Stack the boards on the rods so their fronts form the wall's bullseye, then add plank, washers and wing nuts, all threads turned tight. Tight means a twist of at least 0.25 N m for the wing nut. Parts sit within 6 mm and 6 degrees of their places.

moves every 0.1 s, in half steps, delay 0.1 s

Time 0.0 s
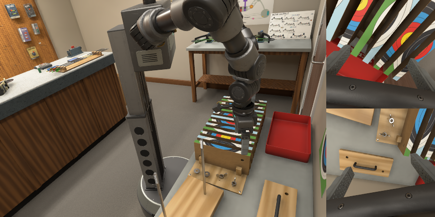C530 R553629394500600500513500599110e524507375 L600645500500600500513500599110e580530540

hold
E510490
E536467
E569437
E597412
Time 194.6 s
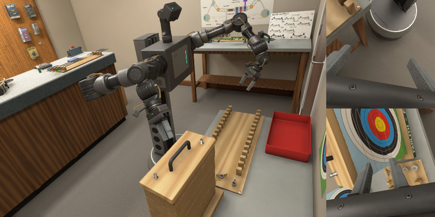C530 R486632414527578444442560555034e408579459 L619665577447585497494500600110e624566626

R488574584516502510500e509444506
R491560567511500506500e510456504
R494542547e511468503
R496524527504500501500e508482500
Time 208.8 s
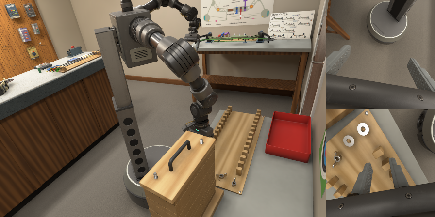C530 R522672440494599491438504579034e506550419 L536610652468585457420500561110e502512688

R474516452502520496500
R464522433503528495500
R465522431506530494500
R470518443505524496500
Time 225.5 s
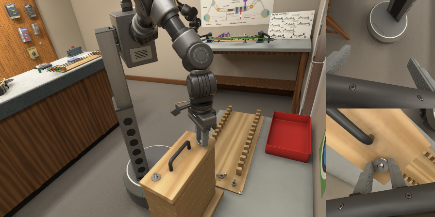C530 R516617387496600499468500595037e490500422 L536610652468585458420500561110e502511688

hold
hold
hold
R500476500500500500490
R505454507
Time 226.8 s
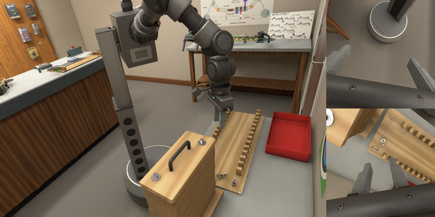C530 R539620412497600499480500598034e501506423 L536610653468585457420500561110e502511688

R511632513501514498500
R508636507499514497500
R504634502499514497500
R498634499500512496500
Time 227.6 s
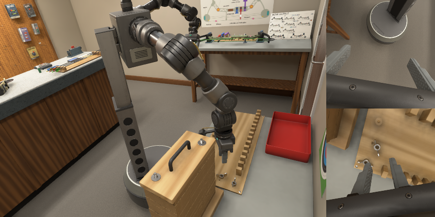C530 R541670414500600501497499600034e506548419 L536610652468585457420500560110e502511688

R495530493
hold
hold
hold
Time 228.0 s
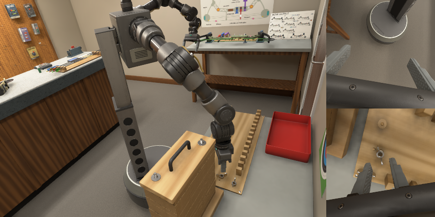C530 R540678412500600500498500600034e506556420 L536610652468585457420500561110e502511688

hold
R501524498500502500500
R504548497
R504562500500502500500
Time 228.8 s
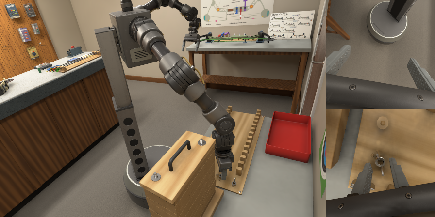C530 R540691412500600500499500600034e506570424 L536610652468585458420500561110e502511688

R499504502
hold
R500500500500502500466
hold
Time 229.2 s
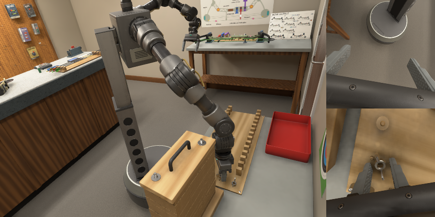C530 R540693412500600500499500600034e506572425 L536610652468585457420500561110e502511688

R500500500
hold
hold
hold
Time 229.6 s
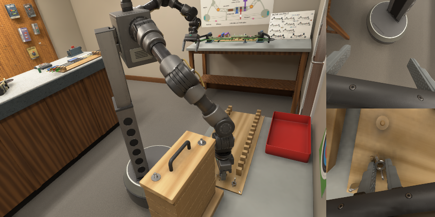C530 R540693412500600500500500600019e506572425 L536610652468585457420500561110e502511688

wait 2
R500470500500498500500
R500436500
R502398501500494500500
R502380508501488498500
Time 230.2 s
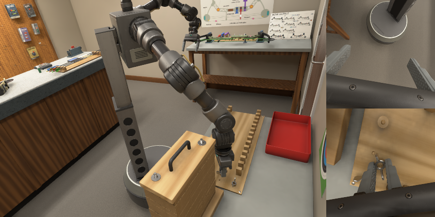C530 R541682412500600500498500600019e506561421 L536610652468585458420500561110e502512688

R508366514500480500500
R511364517502474501500
R509362512502470501500
R506362506502470501500
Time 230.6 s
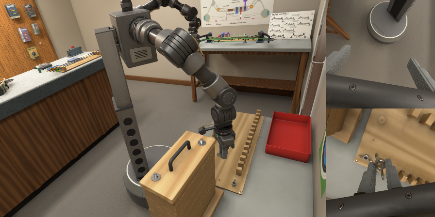C530 R542656414500600500482501598019e506535418 L536610652468585457420500561110e502512688

R503360504502470501500
R499360502502470501500
R500358500502468501500
R498362499500470500500
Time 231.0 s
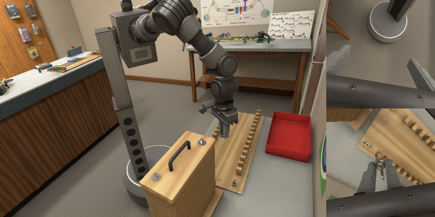C530 R542628414500600500462500592019e503509422 L536610652468585457420500561110e502511688

R490366493500470500500
R477374479502470501500
R449402452502470501500
R421432428500470500500
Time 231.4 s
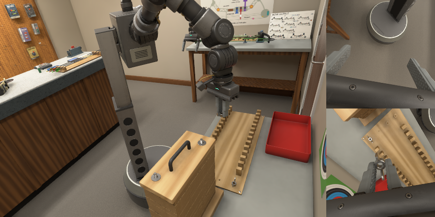C530 R538603410500600500443500582019e495489429 L536610653468585457420500561110e502511688

R405466412500470500500
R400484407500470500500
R398498403500470500500
R398504406500472500500
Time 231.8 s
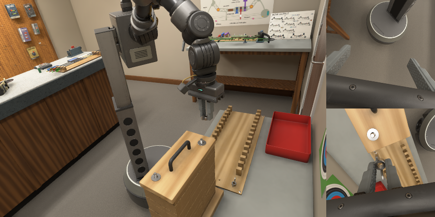C530 R520598395501600500429500570019e487485430 L536610652468585457420500561110e502512688

R398506406499472502500
R397506408499470502500
R398506408499470502500
R398508406498472499500
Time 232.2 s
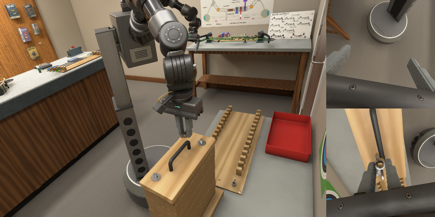C530 R497600374500600501415500552019e479491425 L536610652468585457420500560110e502512688

R403508411498478499500
R411506420498484499500
R430504437499490502500
R453502456
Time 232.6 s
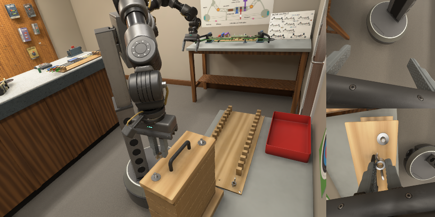C530 R481601359501600501409501542019e474498421 L536610652468585457420500561110e502512688

R477502479
R492500493
hold
hold
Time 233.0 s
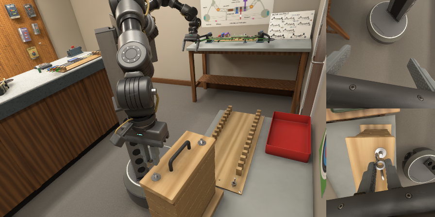C530 R476602355500600500409500541019e472503419 L536610652468585457420500560110e502511688

hold
R501518503
R502538505
R503548506
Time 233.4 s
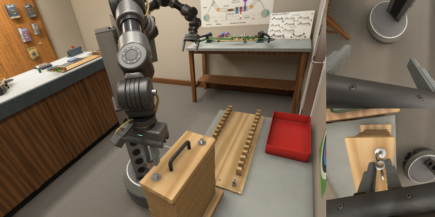C530 R476604355500600500409500541019e472503419 L536610652468585457420500561110e502511688

R501542503
R500532500
R500520500
R499512502
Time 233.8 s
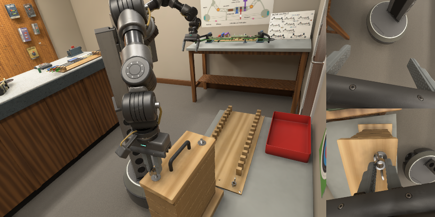C530 R477612355500600500409500541019e472509417 L536610652468585457420500561110e502511688

R499512502
R500514500
R500514500
R500510500
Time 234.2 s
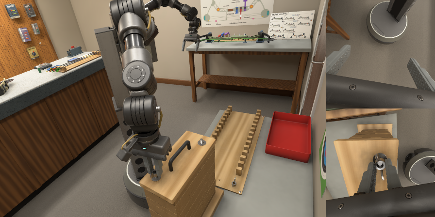C530 R477615355500600500409500541019e472511416 L536610652468585457420500561110e502511688

R500506500498506499500
R501502498498540499500
R503502499500578500500
R504502497501600498500
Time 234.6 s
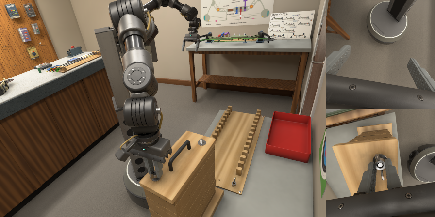C530 R477615355500600500417500556019e472512416 L536610653468585457420500560110e502511688

R502502496501608498500
R502502496500608500500
R502502496500608500500
R500502496500608500500
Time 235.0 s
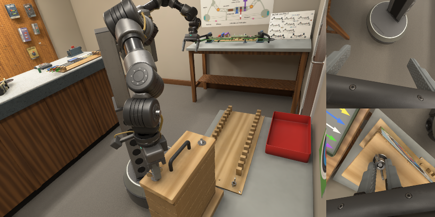C530 R477615355500600500485500599019e467515415 L536610652468585457420500561110e502512688

R500502496500600500500
R499502497498566499500
hold
hold
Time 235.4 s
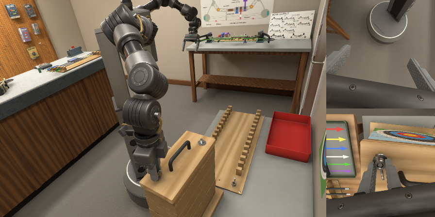C530 R477615354500600500532500595019e465518414 L536610652468585457420500561110e502511688

R500502500500500500500
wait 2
R498502499500500500510
R498498499500500500508
R497492501
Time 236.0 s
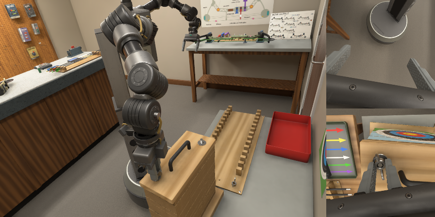C530 R477615354500600500533500595026e465518414 L536610652468585457420500561110e502511688

R497480501
R495468502
R496462500500500500473e502470508
R492474486
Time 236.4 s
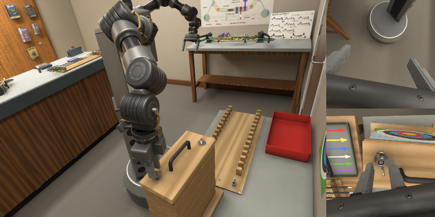C530 R476610354500600500533500595013e464514415 L536610652468585458420500561110e502511688

R489490474
R481504476
R473512490500498500500
R471516516500492500500
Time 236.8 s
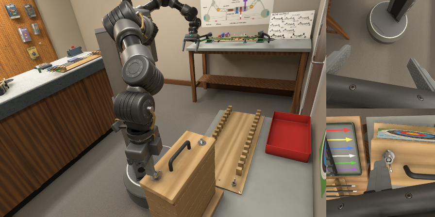C530 R474609351500600500532500595000e467516415 L536610652468585457420500560110e502512688

R479520539500486500500
R500512550500482500500
R521504545500482500500
R539502533500482500500
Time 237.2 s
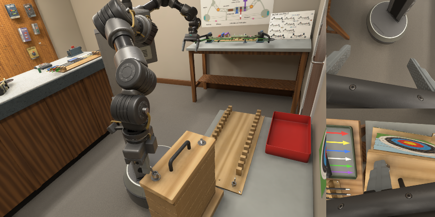C530 R472612358500600500522500598000e460512417 L536610652468585457420500561110e502512688

R549502515501482498500
R548502492501482498500
R544502474501482498500
R527502458500482500500
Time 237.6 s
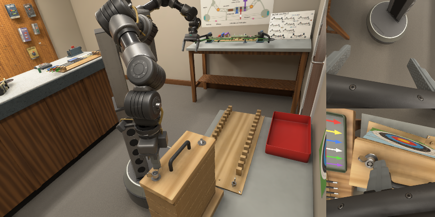C530 R479612359500600500511500599000e463511416 L536610652468585457420500561110e502512688

R508500452500482500500
R486500454498480499500
R466502461498482499500
R453500481498482499500
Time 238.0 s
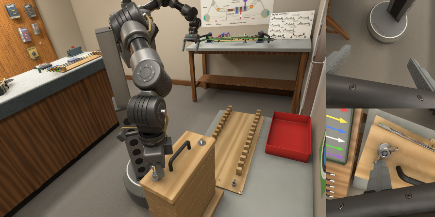C530 R479613350500600500497500600000e471519414 L536610652468585457420500560110e502512688

R449500502500482500500
R451498523499482502500
R466498538499482502500
R488498548500482500500 L500500500
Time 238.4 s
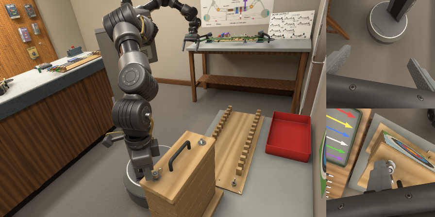C530 R471613353500600500484500599000e464515415 L536610652468585458420500560110e502512688

R512498550500482500500 L499500502
R533498540500482500500
R546498525500482500500
R549500502502482501500
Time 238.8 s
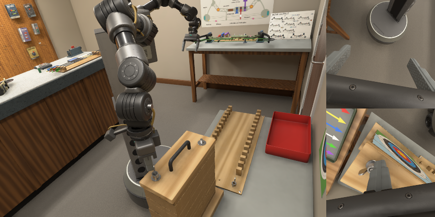C530 R474613359500600499474501596000e462509417 L536610652468585458420500561110e502511688

R550502484503482499500
R535502464501482498500
R516502454500482500500
R498502449498480499500
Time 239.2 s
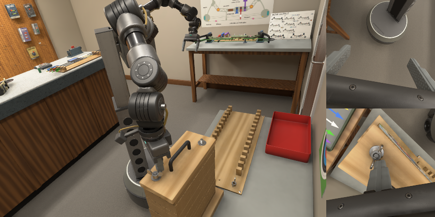C530 R481613356500600500462500592000e469511416 L536610652468585457420500561110e502511688

R475502457498482499500
R459500475498482499500
R447500492500482500500
R448498512500484500500
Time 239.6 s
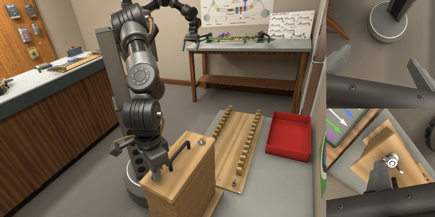C530 R476613349500600500448500586000e470518414 L536610652468585457420500560110e501511688

R459498530500484500500 L500500500
R478498545499482502500
R500498550499482502500
R525498546500482500500 L498500504
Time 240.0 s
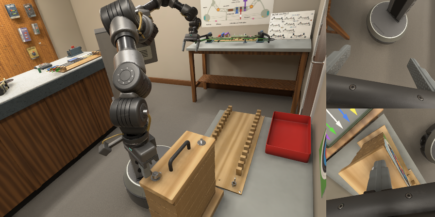C530 R471613356500600500439501579000e465510417 L536610652468585458420500561110e502512687

R541498534502482501500
R551500512502480501500
R550502491500482500500
R540502472501482498500
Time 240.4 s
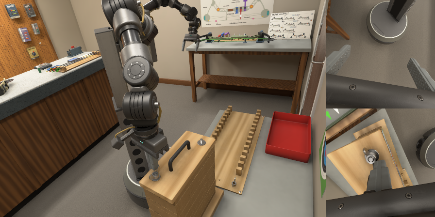C530 R478613359499600500429500571000e470508417 L536610652468585457420500561110e502511688

R527502458501482498500
R511502451501480498500
R490504451498480499500
R466502466498482499500
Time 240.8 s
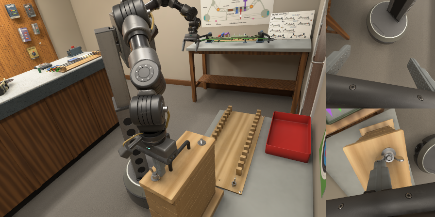C530 R481613352500600501422499562000e474514415 L536610653468585457420500560110e502511688

R451502482498484499500
R446500507500482500500
R452498526500482500500 L497500501
R467496539499484502500
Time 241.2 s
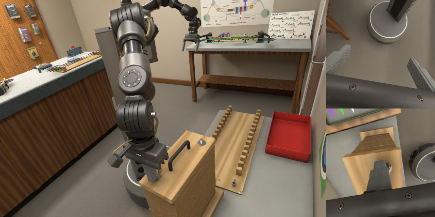C530 R473614350501600500414500552000e471516415 L536610652468585457420500560110e502511688

R490498547500482500500
R517500548500482500500
R535500540500482500500e527468510 L499500502
R548500521502482501500
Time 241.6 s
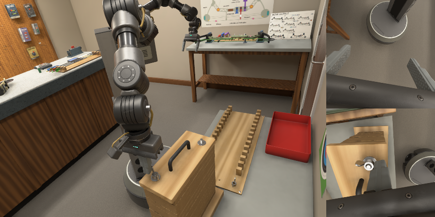C530 R473614359500600499408501540000e470507417 L536610652468585458420500561110e502512688

R550500500502482501500
R544500478501482498500
R536500463501480498500
R512500452501482498500
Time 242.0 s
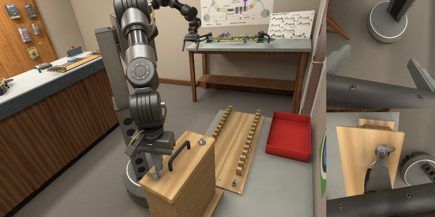C530 R480613358500600500404500529000e475508417 L536610652468585457420500561110e502511688

R494500451500484500500
R491488466498488499500
R493478487498494499530
R486476508498500499500
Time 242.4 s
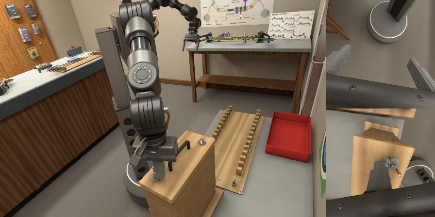C530 R481612350500600501402500519000e477514415 L536610652468585458420500560110e502512688

R471482523 L501500503
R470488527
R479494518
R493500508 L498500499
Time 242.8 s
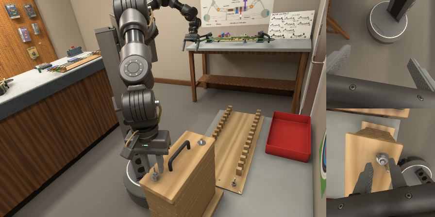C530 R476609354500600500402500520030e474508417 L536610653468585457420500561110e502512687

R499504502
hold
hold
hold
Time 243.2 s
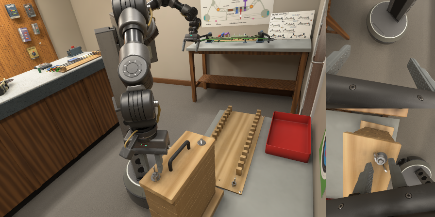C530 R476610354500600500402500520030e474508417 L536610652468585458420500561110e502512688

hold
hold
R500500500
hold
